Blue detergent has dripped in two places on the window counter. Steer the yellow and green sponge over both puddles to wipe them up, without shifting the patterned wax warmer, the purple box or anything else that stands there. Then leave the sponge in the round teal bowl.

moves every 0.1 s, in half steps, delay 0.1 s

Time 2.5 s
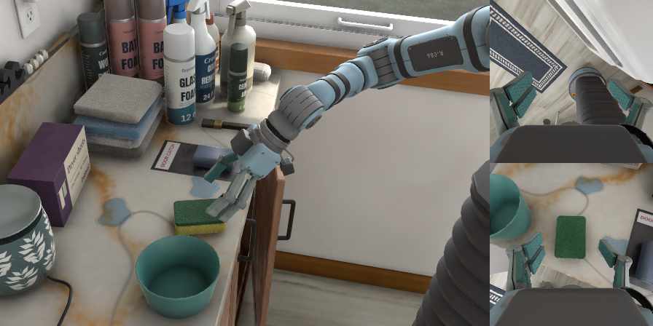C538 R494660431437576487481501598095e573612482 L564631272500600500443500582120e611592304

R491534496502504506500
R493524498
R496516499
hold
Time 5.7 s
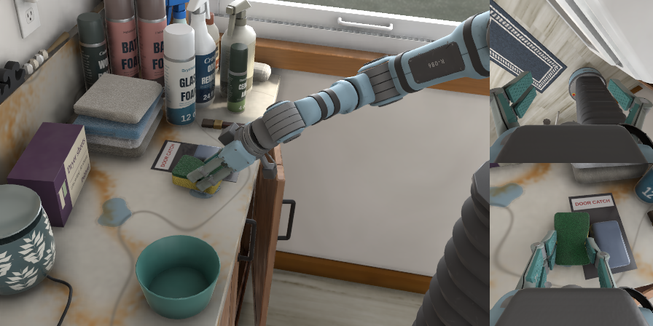C538 R489667459439574528534493594051e574619476 L564631272500600500443500582120e611592304

R508504500
R508502500
hold
R504502499
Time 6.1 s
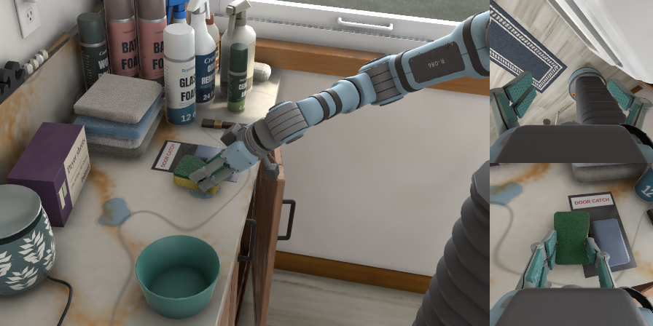C538 R490667459439574528534493594050e574619477 L564631272500600500443500582120e611592304

hold
hold
hold
hold
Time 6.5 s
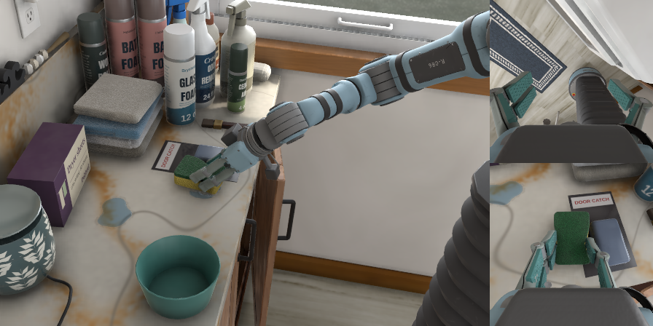C538 R490667459439574528534493594050e575619477 L564631272500600500443500582120e611592304

hold
hold
hold
hold
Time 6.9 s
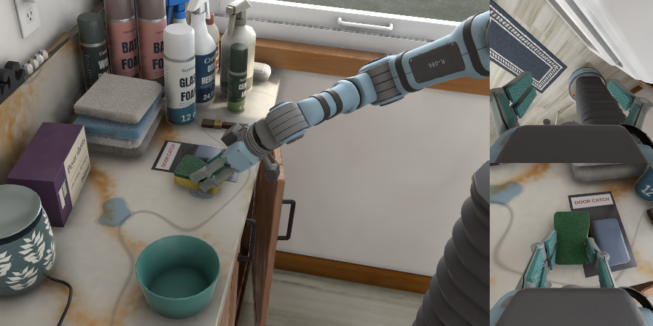C538 R490667459439574528534493594050e575619477 L564631272500600500443500582120e611592304

hold
hold
R506502500497502497500
R513502501495502495500
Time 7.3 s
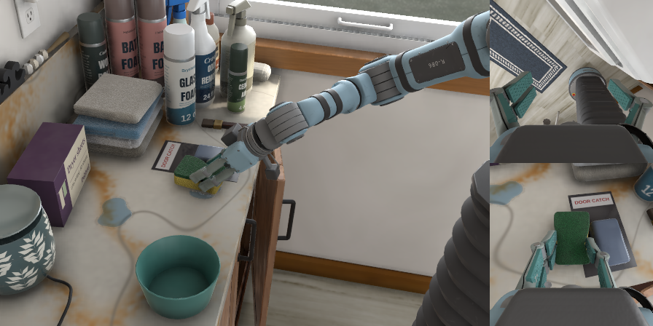C538 R490667459439574528534493594050e575619477 L564631272500600500443500582120e611592304

R516502500
R516502498498500499500
R514502498
R510500499
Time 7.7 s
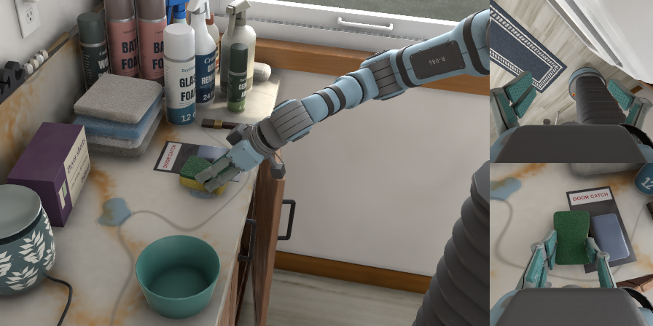C538 R493667458440576526535495594050e575617479 L564631272500600500443500582120e611592304

R507494496498496499500
R506488490498490501500
R505492482495482504500
R508502477493478506500
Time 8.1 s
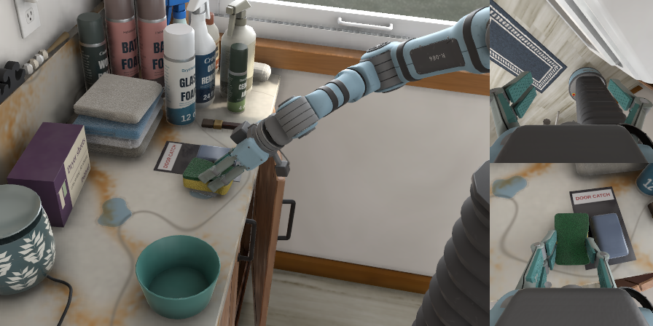C538 R495666457438576522530497595050e576614482 L563631272500600500443500582120e611592304

R507510481495484504500
R503514489496490501500
R497510497
R494506500
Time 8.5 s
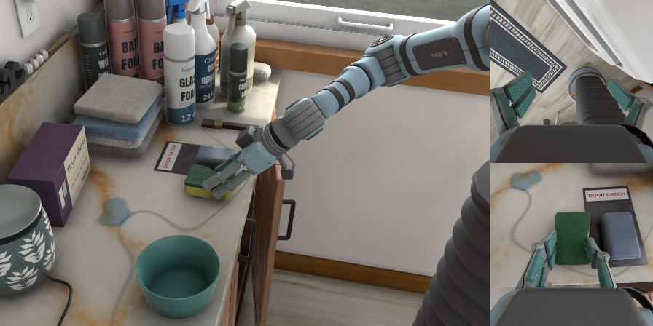C538 R496668454435575513519500598051e578612485 L564630272500600500443500582120e611591304

R486504502
R478504502500500500500
R471504502
R469502502
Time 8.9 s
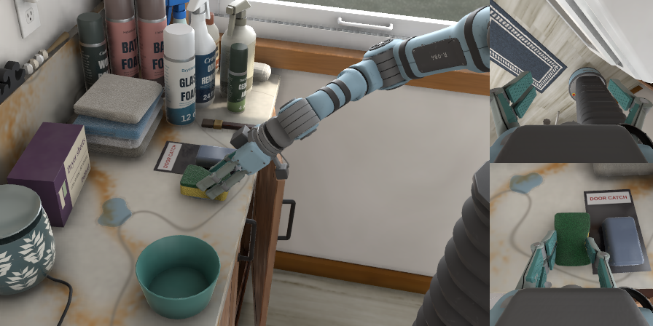C538 R492668454435575512519500598051e577614483 L564631272500600500443500582120e611592304

R471502502
R475504501
R480502501
R486502502
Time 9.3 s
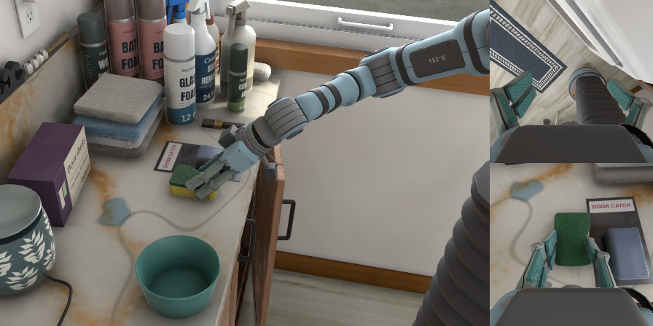C538 R487668454435575512519501598051e574616479 L564631272500600500443500582120e611592304

hold
hold
hold
hold
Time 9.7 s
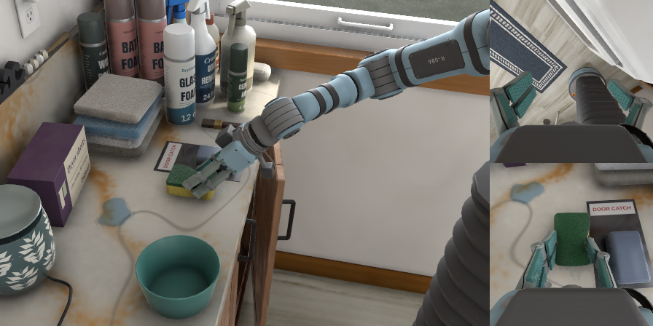C538 R486668454435575512519500598051e574616478 L564631272500600500443500582120e611592304

R494486500
R482472497502500499500
R456474485502496501500
R434484472501492502500
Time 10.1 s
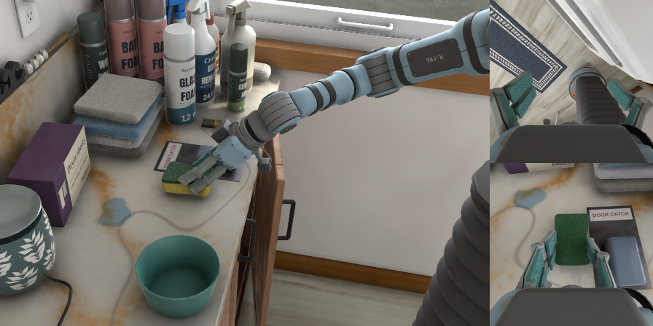C538 R483664453435575513519500598050e572615478 L564630272500600500443500582120e611592304

R420492466500492500500
R417496463500492500500
R417496461501490502500
R419500462501490504500
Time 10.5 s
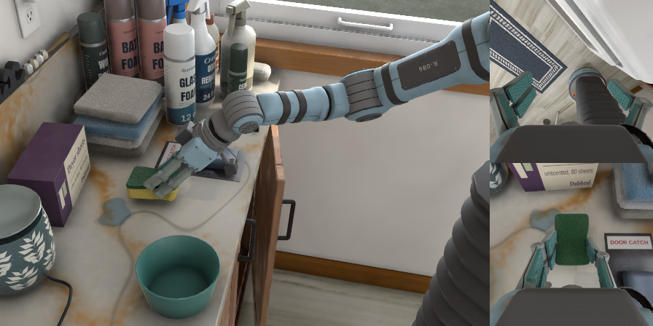C538 R465663446435575508512500599050e562620462 L563631272500600500443500582120e611592304

R429508468501492502500
R443516474501494502500
R467522484501496502500
R490522492
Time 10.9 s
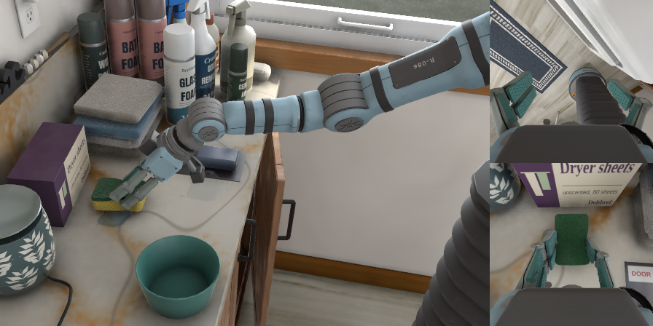C538 R451666440434575504506500600050e549613444 L563631272500600500443500582120e611592304

R500512494
R502506491
R500506484
R497506474
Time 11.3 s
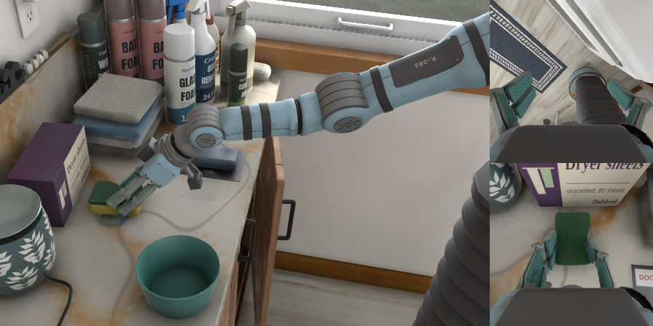C538 R451668438433574505506499600050e547612440 L564630272500600500443500582120e611592304

R497504468
R499504467
R499504467
R499502467
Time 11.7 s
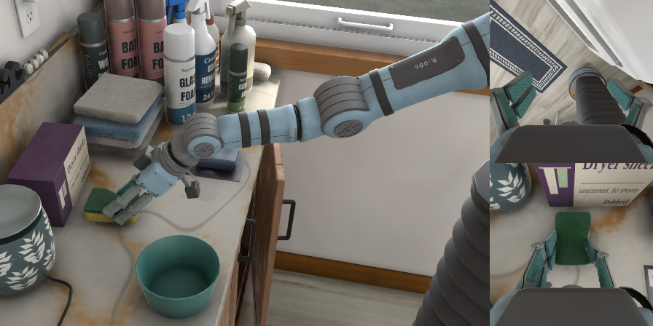C538 R450668432433574505506499600050e547611436 L564631272500600500443500582120e611592304

R500504469
R500504471
R500502477
R500504485
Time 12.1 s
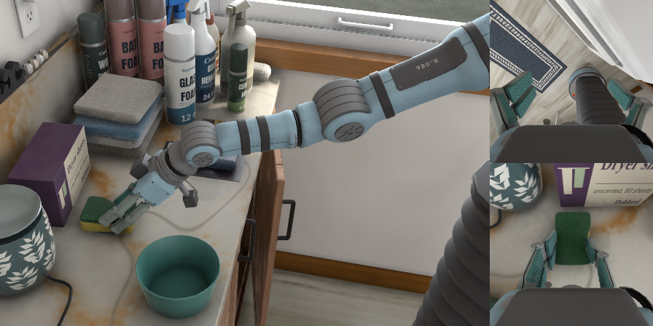C538 R450668426433574505506499600050e546610431 L564631272500600500443500582120e611592304

R500504494
hold
hold
R499504498
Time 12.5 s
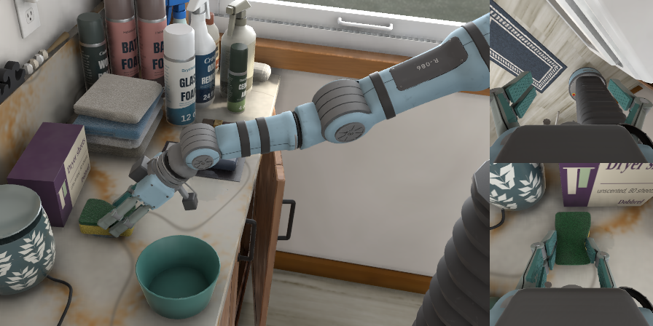C538 R450668425433574505506499600050e546610430 L564630272500600500443500582120e611592304

hold
hold
R501502498
R507492494498498499500
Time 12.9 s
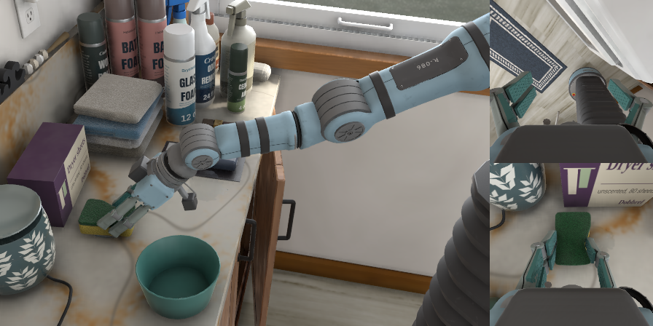C538 R450668424433574505506499600050e545609430 L564631272500600500443500582120e611592304

R515478486498496499500
R528460474499494496500
R539444462498490492500
R547438454499488490500
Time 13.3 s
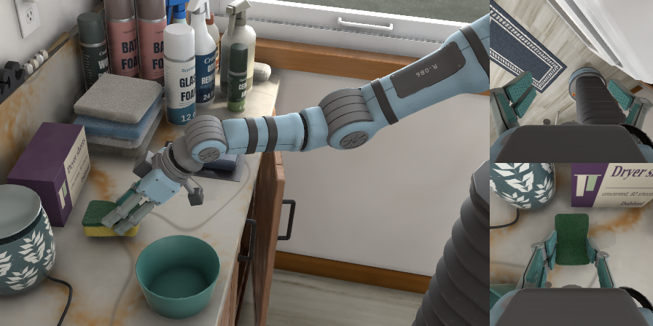C538 R454661420435576502503500600050e549615433 L563631272500600500443500582120e611591304

R554440448501488487500
R556446445501488487500
R553452444500486485500
R556458441500486484500
